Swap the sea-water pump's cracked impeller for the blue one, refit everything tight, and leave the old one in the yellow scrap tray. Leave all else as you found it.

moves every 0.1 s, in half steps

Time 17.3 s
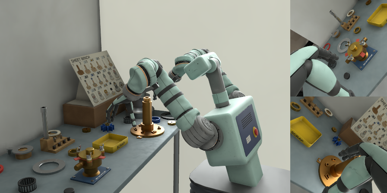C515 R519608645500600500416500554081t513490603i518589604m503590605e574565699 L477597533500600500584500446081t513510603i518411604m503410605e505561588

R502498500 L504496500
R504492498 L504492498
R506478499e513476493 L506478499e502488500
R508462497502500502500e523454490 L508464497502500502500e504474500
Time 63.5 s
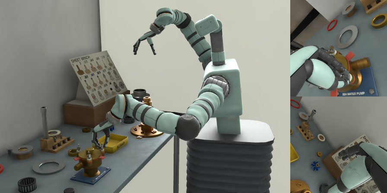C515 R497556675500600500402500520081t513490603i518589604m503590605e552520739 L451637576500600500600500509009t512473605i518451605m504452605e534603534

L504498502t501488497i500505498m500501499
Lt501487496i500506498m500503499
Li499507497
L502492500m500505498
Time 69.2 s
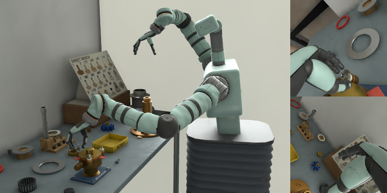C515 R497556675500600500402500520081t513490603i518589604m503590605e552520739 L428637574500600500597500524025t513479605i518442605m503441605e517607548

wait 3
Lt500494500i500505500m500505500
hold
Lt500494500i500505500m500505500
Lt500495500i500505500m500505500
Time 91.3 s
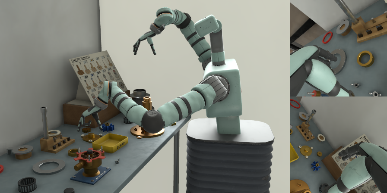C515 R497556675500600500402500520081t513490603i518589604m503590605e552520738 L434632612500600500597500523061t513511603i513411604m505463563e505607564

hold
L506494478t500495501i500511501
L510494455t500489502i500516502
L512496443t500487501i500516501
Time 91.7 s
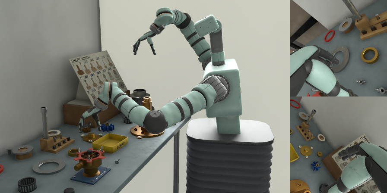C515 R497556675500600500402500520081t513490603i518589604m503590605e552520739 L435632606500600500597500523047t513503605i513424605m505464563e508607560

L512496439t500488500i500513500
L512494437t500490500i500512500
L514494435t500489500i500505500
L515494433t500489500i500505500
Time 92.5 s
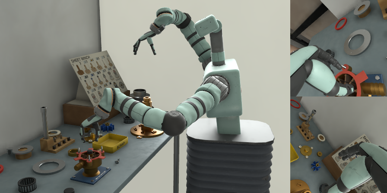C515 R497556675500600500402500520081t513490603i518589604m503590605e552520739 L440632576500600500597500523023t513487605i513438605m505464562e523602542

L511506449t501484497i502515496m500500498
L508516461t500499500i500499500m500500501
L507522473t500503500m500500501
L505522486
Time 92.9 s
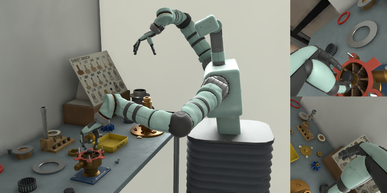C515 R497556675500600500402500520081t513490603i518589604m503590605e552520739 L441636568500600500597500523017t513482604i513440605m505464562e528601538

L504522496
L502516500
L502508502
Lt500500501
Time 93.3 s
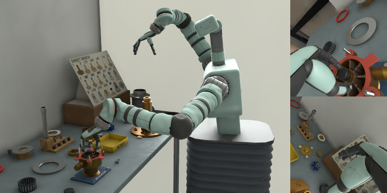C515 R497556675500600500402500520081t513490603i518589604m503590605e552520739 L441640568500600500597500523020t513483604i513439605m505464562e529603537

L504498502
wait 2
Lt500496500i500502500
L500496502t500494500i500504500
Lt500494500i500504500
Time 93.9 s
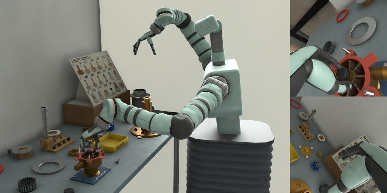C515 R497556675500600500402500520081t513490603i518589604m503590605e552520739 L441640568500600500597500523016t513480605i513440605m505464562e529603538

Lt500494500i500504500
Lt500495500i500504500
Lt500499500i500504500
L502496500i500505500
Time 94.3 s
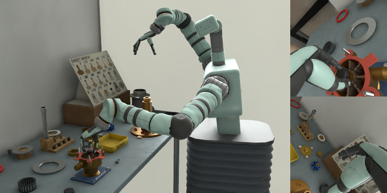C515 R497556675500600500402500520081t513490603i518589604m503590605e552520739 L441640568500600500597500523010t513476605i513445606m505464562e529603538

Lt500497499i500501500
Lt502477492i503518493m500500499
Lt504461480i506533481m500500497
Lt508453468i509541469
Lm500500497
Lt508454468m500500497
hold
Lt508455468m500500497
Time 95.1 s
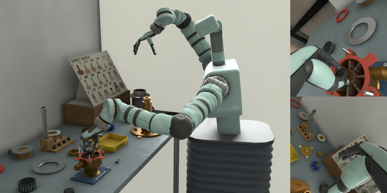C515 R497556675500600500402500520081t513490603i518589604m503590605e552520739 L441640568500600500597500523005t513473604i513447605m505464557e529603538

hold
hold
Lm500500498
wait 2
Lm500499499
hold
L500492500
L500486500
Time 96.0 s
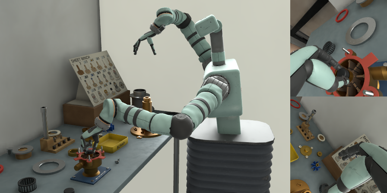C515 R497556675500600500402500520081t513490603i518589604m503590605e552520739 L441640568500600500597500523006t513473604i513447604m505463553e529603538

L500480500
L500470500
L502464502
L504480502t507459471i510544468
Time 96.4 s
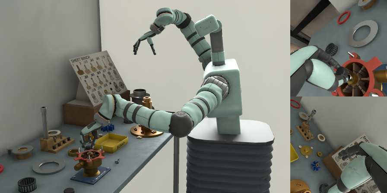C515 R497556675500600500402500520081t513490603i518589604m503590605e552520739 L441635568500600500597500523003t514468603i512442605m505463553e528601537

Lt506461473i511546467
hold
L502496502
L504492504t504465476i510545471m500500499
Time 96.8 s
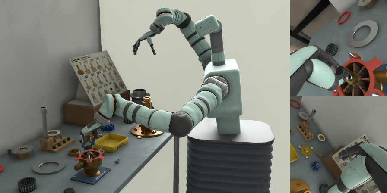C515 R497556675500600500402500520081t513490603i518589604m503590605e552520739 L441635568500600500597500523003t514468603i512442605m505463553e528601537

L510480521t502470483i508540478
L518468544t501476489i507535484m500499499
L526474567t500483493i505529489
L530490585t501483493i504524491
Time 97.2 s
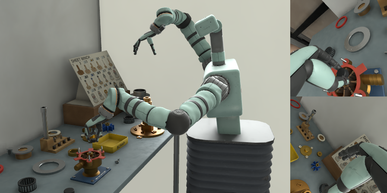C515 R497556675500600500402500520081t513490603i518589604m503590605e552520739 L445631579500600500597500523007t512473604i513446605m505462552e526599538

L531504591t501482493i503520493
L532516586t501482494i502518494
L526544567t502484495i503517495
L517572548t502485495i503516495
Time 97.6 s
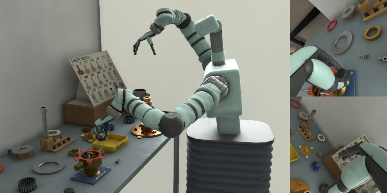C515 R497556675500600500402500520081t513490603i518589604m503590605e552520739 L450639595500600500597500524007t512474604i513446605m505462552e521604543

L514586538i503515495
L515586534t502485495
L515574532t502486496i501514495
L512562525
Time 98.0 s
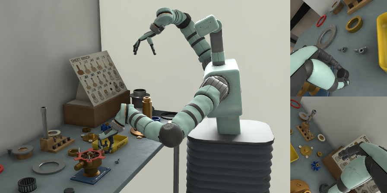C515 R497556675500600500402500520081t513490603i518589604m503590605e552520739 L453657602500600500597500523008t512474605i513446605m505462552e522615548

L507544515
L504526504
L504510500
Li502513496
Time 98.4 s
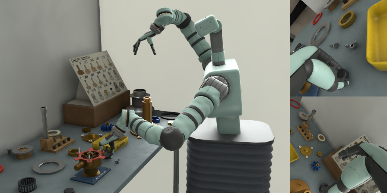C515 R497556675500600500402500520081t513490603i518589604m503590605e552520739 L453663603500600500597500523008t512474605i513446605m505462552e523619550

hold
L502496502
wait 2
L502500500t501493498i501507498
L502502500t500501500i500501500
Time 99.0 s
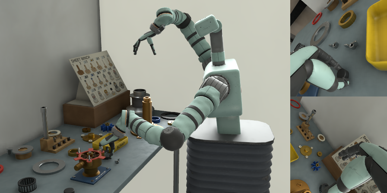C515 R497556675500600500402500520081t513490603i518589604m503590605e552520739 L453663603500600500597500523008t512474605i513446605m505462552e523620550

L502500502i500499500
Lt500502500i500499500
L502494502t500502500i500498500
L502486500t500503500i500497500
L502470500t500508500i500493500m500501504
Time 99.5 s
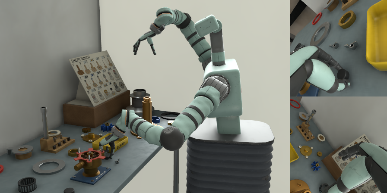C515 R497556675500600500402500520081t513490603i518589604m503590605e552520738 L453662603500600500597500523013t512477605i512443605m505462552e522619550

L502456500t501506500i500495500m500501505
L499442490m500502507
L494432477m500501506
L491424469m500500505
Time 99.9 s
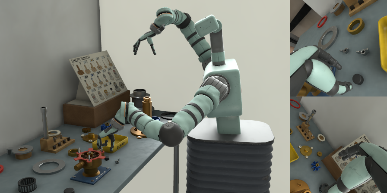C515 R497556675500600500402500520081t513490603i518589604m503590605e552520739 L452651601500600500597500523020t512483605i512438605m505464559e521613547

L489416465
L488414461
L486422456
L485452448
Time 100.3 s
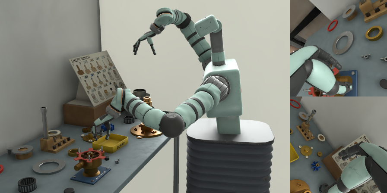C515 R497556675500600500402500520081t513490603i518589604m503590605e552520739 L449634592500600500597500523020t513483605i513438605m505463562e522602542

L483482446
L489496465
L497496488
hold
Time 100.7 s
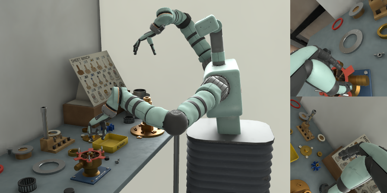C515 R497556675500600500402500520081t513490603i518589604m503590605e552520739 L446632584500600500597500523020t513483605i513438605m505463562e524600540

hold
hold
hold
Lt500501500i500499500m500500501
Lt500507501i501492501m499499509
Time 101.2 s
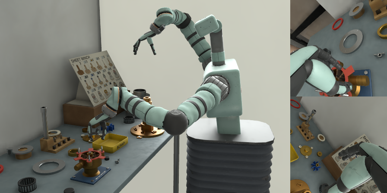C515 R497556675500600500402500520081t513490603i518589604m503590605e552520739 L446632584500600500597500523020t512483605i513437605m505463562e524600540

Lt500516501i502483501m499489529
Lt500523499i502479499m498464540
Lt500520498i502483498m499452532
Li502490498m499464514
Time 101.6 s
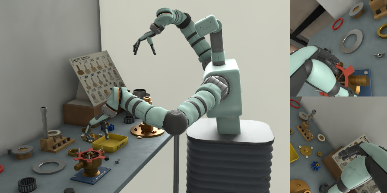C515 R497556675500600500402500520081t513490603i518589604m503590605e552520739 L446632584500600500597500523068t512505605i515416605m504433604e524600540

Lt500506498i503495499m500478501
Lm500490499
hold
L502496500t500492501i500503501m500504500
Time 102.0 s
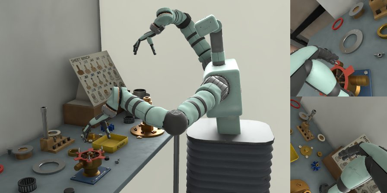C515 R497556675500600500402500520081t513490603i518589604m503590605e552520739 L446632584500600500597500523081t512510603i518411604m503411605e524600540

L499496492t500486502i500509501m500511500
L496496482t500484501i500511501m500511500
L494496477t500487500i500512500m500511500
L494494475t500489500i500511500m500512500
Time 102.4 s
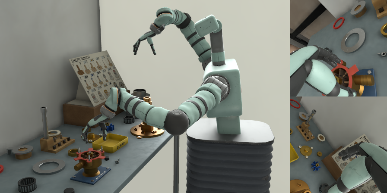C515 R497556675500600500402500520081t513490603i518589604m503590605e552520739 L445632580500600500597500523058t513494605i517423606m503423605e525600539

L494496475i500511500m500512500
L492498475t500493500i500511500m500511500
L491498471i500504500m500505500
L493500471t500496500i500505500m500503500
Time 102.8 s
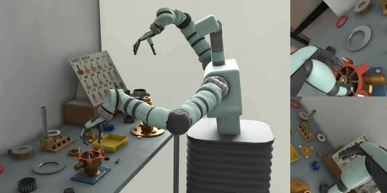C515 R497556675500600500402500520081t513490603i518589604m503590605e552520739 L443632574500600500597500523037t513486605i517435606m503437606e527599538

L495502473t500499500e504510500
L494506477t501494499i500506499m500504499
L497512488t500499500i500502500m500501500
L500516496i500499500
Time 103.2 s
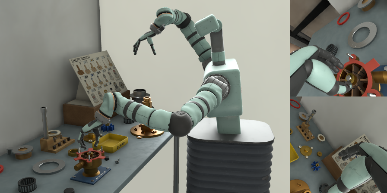C515 R497556675500600500402500520081t513490603i518589604m503590605e552520739 L441635569500600500597500523029t513482604i517440605m503439605e528601538

L500516496
L500516496
L502518500
L504520502
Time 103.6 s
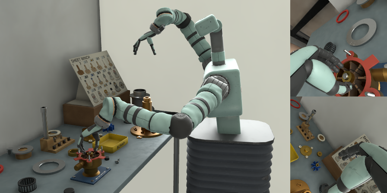C515 R497556675500600500402500520081t513490603i518589604m503590605e552520739 L441639568500600500597500523032t513483605i517438605m503439605e529603538

L504514502
L502508500
hold
hold
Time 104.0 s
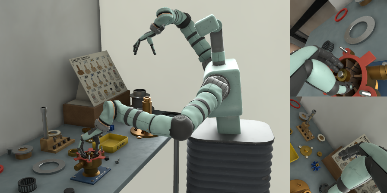C515 R497556675500600500402500520081t513490603i518589604m503590605e552520739 L441642568500600500597500523032t513483605i517438605m503439605e529604538

Lt500499500i500501500m500501500
Lt500495500i500505500m500505500
hold
Lt500495500i500505500m500506500
Lt500495500i500505500m500506500
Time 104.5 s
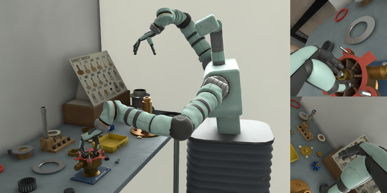C515 R497556675500600500402500520081t513490603i518589604m503590605e552520739 L441642568500600500597500523023t513478605i517443605m503444606e529604538

Lt500496500i500505500m500506500
Lt500501500i500501500m500506500
Lt500497499i500503499m500501499
Lt501491497i500506498m500502498
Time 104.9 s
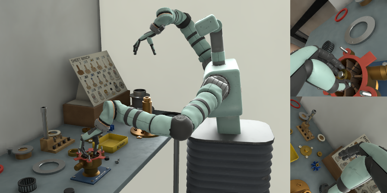C515 R497556675500600500402500520081t513490603i518589604m503590605e552520739 L441642568500600500597500523019t513478605i517445606m503448606e529604538

Lt501486496i500509497m500503498
L504496502t501490497i500507498
L504492502
L502486502
L502476502
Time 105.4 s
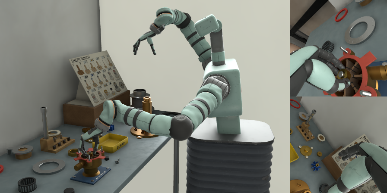C515 R497556675500600500402500520081t513490603i518589604m503590605e552520739 L441641568500600500597500523017t513476604i518445605m503448605e529604538

L504468502
L504460502t501490498
L504452502
L502450502t501488497i499508497
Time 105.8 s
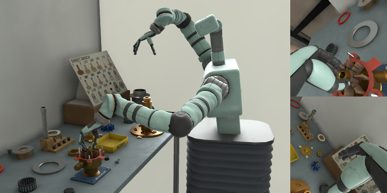C515 R497556675500600500402500520081t513490603i518589604m503590605e552520739 L441634568500600500597500523017t513476604i518445605m503448605e528600537

L502452502t501487496i499509497m501504498
L506456519
L512458543
L515468570500502500500
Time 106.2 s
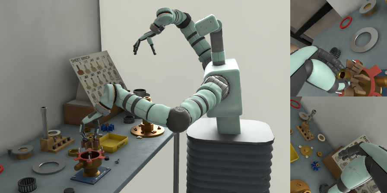C515 R497556675500600500402500520081t513490603i518589604m503590605e552520739 L442625573500600500597500523017t513476604i517446605m504448605e526596538

L519484594
L520496606500504500500
L522504609
L522514607
